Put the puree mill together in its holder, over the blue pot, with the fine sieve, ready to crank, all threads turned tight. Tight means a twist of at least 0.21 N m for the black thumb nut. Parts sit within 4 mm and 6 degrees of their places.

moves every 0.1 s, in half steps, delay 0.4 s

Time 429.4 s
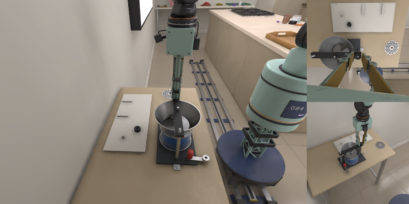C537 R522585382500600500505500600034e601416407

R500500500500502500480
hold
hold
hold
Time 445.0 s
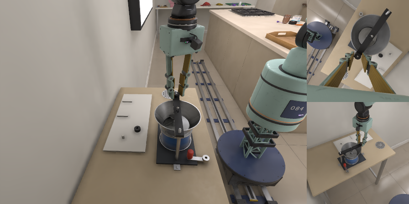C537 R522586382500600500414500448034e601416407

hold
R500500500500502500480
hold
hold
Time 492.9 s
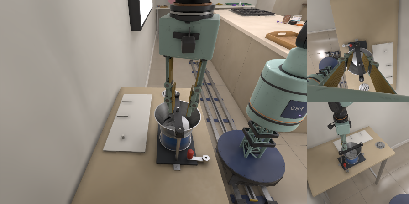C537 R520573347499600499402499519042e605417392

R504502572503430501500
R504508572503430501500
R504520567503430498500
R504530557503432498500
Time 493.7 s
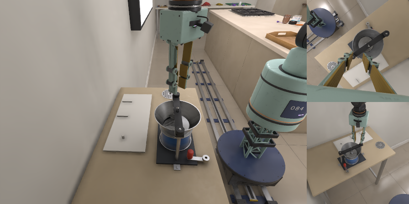C537 R522575377500600499437499422042e606413407

R500512500
hold
hold
hold
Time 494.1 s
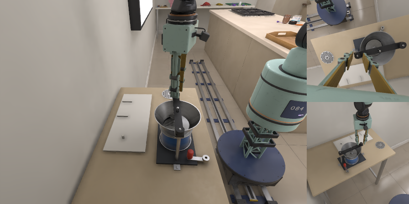C537 R522585382500600500459500409042e601416407

hold
hold
hold
R499500498498536501500
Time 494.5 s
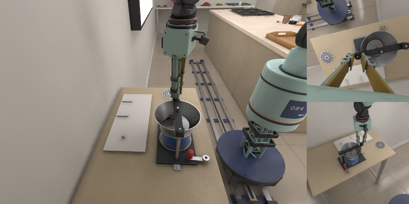C537 R522585382500600501459501409026e601417406

R499500498498570501500
R501500497500582500500
R501500497500586500500
R500500500498572501500
R500500500498544501500
R500500500500522500500
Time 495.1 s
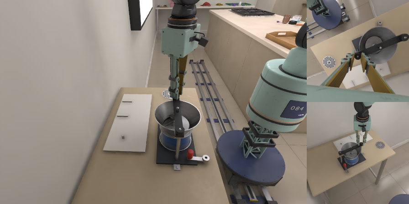C537 R522585382500600500438500422026e601416407

hold
hold
R500500500500532500500
R500500500500562500500
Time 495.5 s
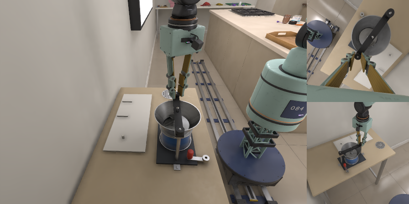C537 R522586381499600500408499461026e601416407

R500500500500572500500
R501500502498568501500
R501500502498550501500
R503500501500528500500
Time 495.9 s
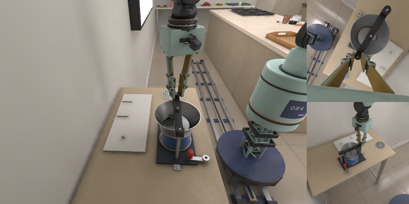C537 R522585381500600500404500472026e601417406

R502500499501512497500
hold
hold
R502500499500500500520
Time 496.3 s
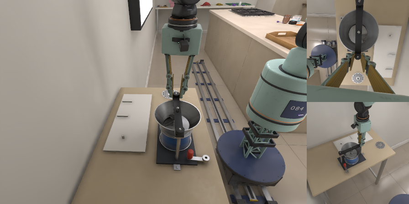C537 R522586382499600500402499522026e601416407

hold
hold
hold
hold
hold
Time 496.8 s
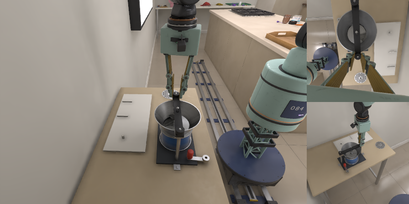C537 R522586382500600500403500525025e601417406

R500498500
R500486500
R502472499497498502500
R512458485487484509497
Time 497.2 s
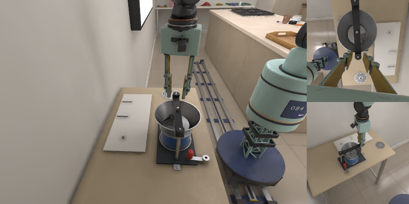C537 R522586381500600500403500525046e601417406

R522450468478470517500
R531464456478462522500
R533490449483462521500
R534506443486462519500
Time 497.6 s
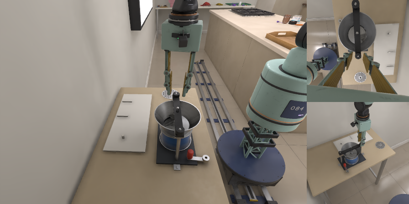C537 R523581381498600498403499523046e603415407

R538508446491462518500
R536512450496464519500
R533516449498464518500
R534514451501464519500
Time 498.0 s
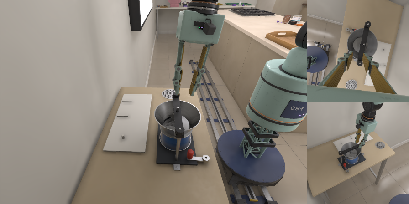C537 R529576371486598483401485496043e616407411

R534514453506466520500
R531514453509466521500
R532514450511466519500
R536514450513462520500
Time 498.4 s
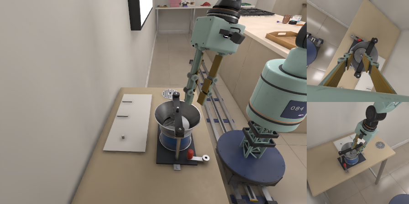C537 R538579358477594476411469466043e622405406

R537516444517458522500
R536520442521458524500
R532530447523460523500
R527538453525462519500
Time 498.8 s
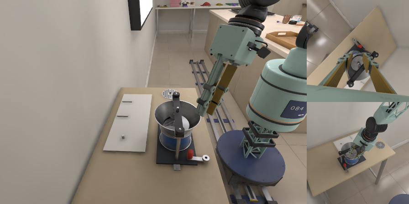C537 R544582349469592477426461445043e625405400

R523546458527462518500
R514550471528464517500
R508554483532468515500
R502558489533470514500
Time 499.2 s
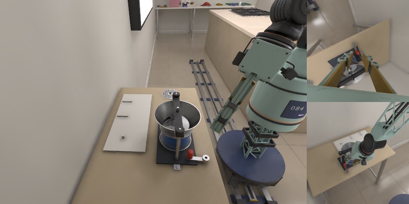C537 R552589338459589481455462419043e628407388

R502554492533474514500
R496546498531480511500
R497532499522486507500
R500518500512492504500
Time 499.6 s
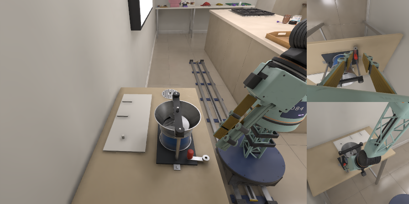C537 R555602332452587491486482403043e624417368

hold
R500504500503500501500
hold
hold
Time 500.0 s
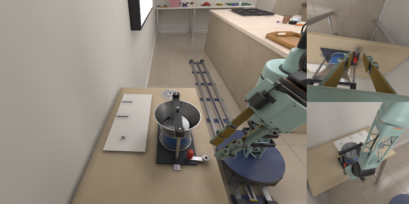C537 R554609331447585499498498400043e622424358

hold
R493506500500498500500
R487514502
R478528503
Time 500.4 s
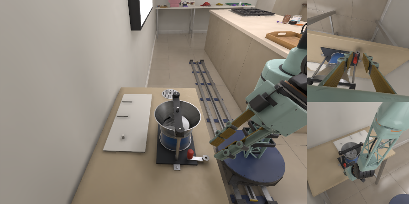C537 R554610331447585501499500400043e621425356

R474538501
R472542502
R477536501
R483524499
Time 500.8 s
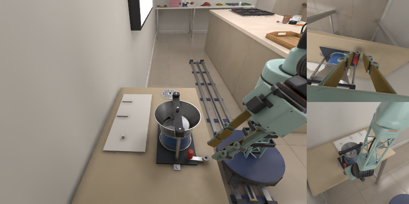C537 R552612332447585501499500400043e620426356

R490516499
hold
R500502500
R500500500
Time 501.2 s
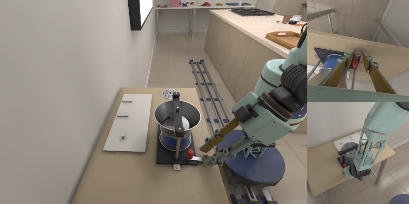C537 R547620332447585501499500400043e612433352

R500500500500500500467
hold
hold
hold
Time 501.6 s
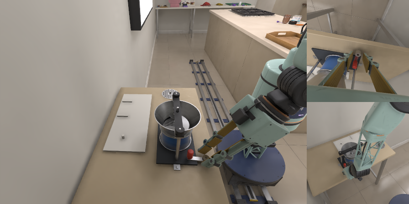C537 R546622332447585501499500400043e610435351

hold
hold
hold
hold
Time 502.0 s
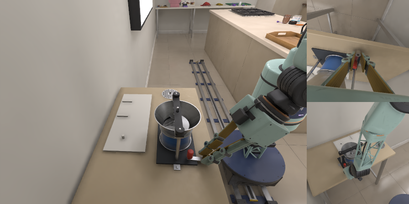C537 R546622332447585501499500400023e610435351

R500486500
R501472497498498501500
R506462484497484502500
R511458469496472505500
R511450469492468506500
R509446477489466505500
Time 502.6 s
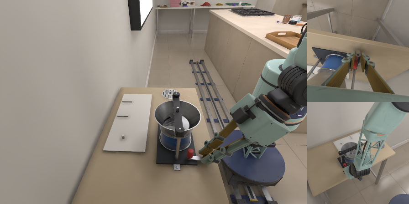C537 R546619332447585500500500400022e612433353

R503442486486466504500
R503440491485468503500
R499440498487470502500
R493440504487470502500
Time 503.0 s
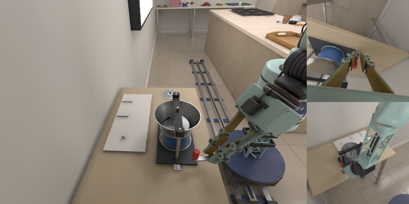C537 R548608326445582484523496403022e616425361

R489442512487472502500
R484446520487474502500
R479452526488476501500
R473460532491478501500
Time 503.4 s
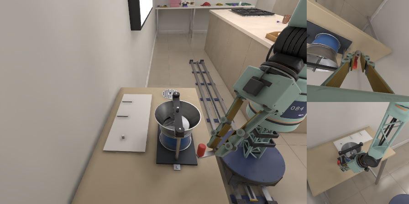C537 R548597325448579467542490410022e618418372

R469466537494478502500
R464472540496478501500
R464474543498478501500
R464476543501478502500
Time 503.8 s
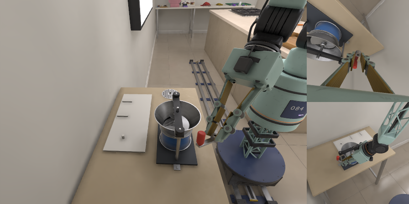C537 R544585329454575452558484420022e618411389

R464478543504476502500
R464480543507476503500
R465482545509474503500
R467482544513474506500
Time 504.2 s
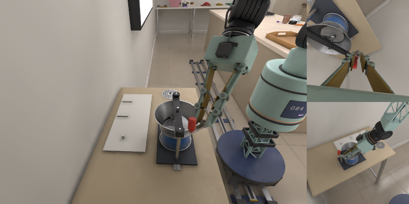C537 R537579338462573444571483431022e614409402

R464484543516474506500
R466488542519474507500
R468498538521474506500
R474508529519480504500
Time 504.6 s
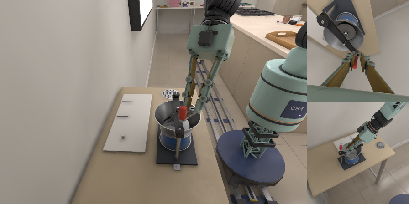C537 R529575348472576441583489446022e611409413

R486516514511490502500
R497518502
R502512499502500503500
R503504498501500502500
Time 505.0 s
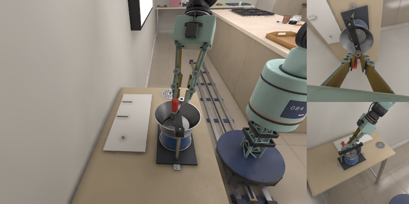C537 R522573357481583447593498463022e609409417

R502500499
hold
hold
hold
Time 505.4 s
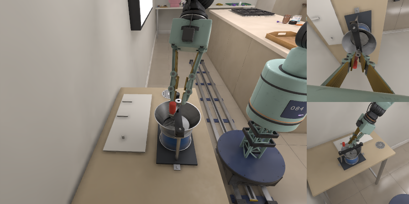C537 R521576358481584450594500466022e607411417

R500508500500498500500
R497516499
R497516499498498501500
R498510501
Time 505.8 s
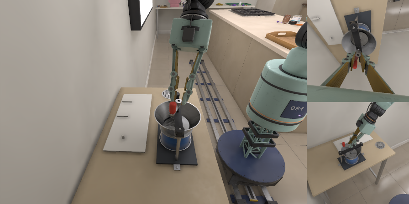C537 R521576358481584450594500465022e607411416

R501510502
R500512500
R500518500
R500520500
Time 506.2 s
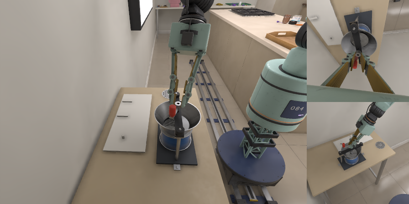C537 R521579358482584449594500467022e604413416

R500518500
R501512502
hold
R500502500
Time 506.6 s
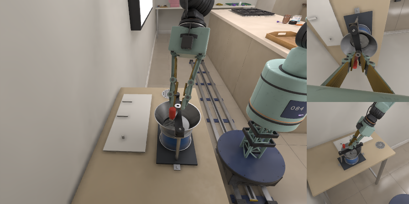C537 R521582358482584449594500467022e602414416

hold
hold
R500502500502500499519
hold
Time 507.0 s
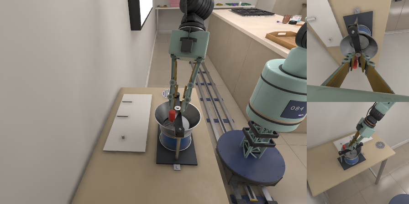C537 R521584358482584449594500467022e600415416

R500502500500500500500
hold
hold
hold
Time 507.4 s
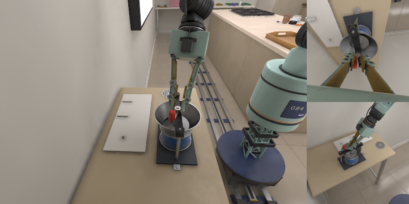C537 R521584358482585450594500467022e600415415

R500494500
R500482500
R503460505
R504436514
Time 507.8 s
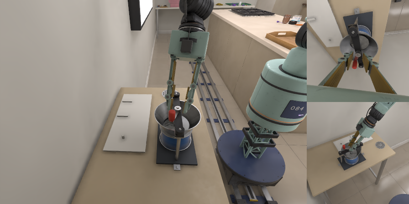C537 R521585358482584449594500467042e600415415

R508420523
R511414531
R511424531
R508440523
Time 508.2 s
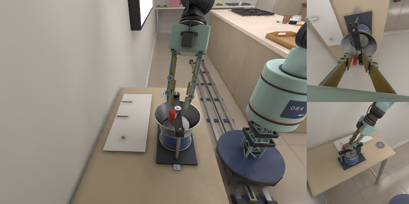C537 R521576360481584449594501467042e607411417

R503462515
R501480509
R501492504
R500496500
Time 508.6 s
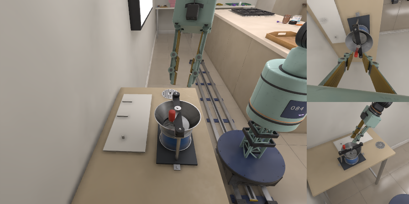C537 R523561365481584449594501466042e618404422

R500496500
hold
hold
hold
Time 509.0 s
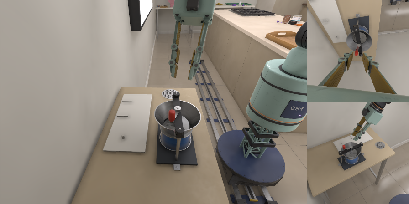C537 R524557367482584449594500467042e622402424

hold
hold
hold
hold
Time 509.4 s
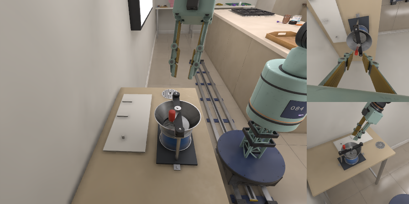C537 R524556367482584449594500467042e622402424

hold
hold
hold
hold
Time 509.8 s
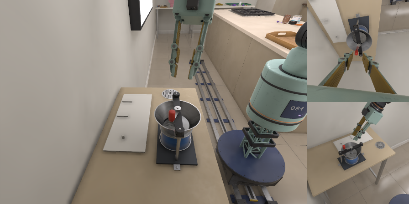C537 R524556367482584449594500467042e622402424

done
